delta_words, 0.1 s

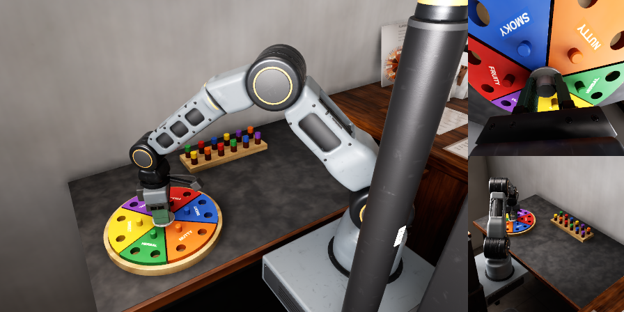R -202 570 645, 0 100 0, 12 0 -99, 31. Base. Camera 621, -2 53 85, 100 3 0

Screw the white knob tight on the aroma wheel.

R right 0 cw 11 open 11 B500500500
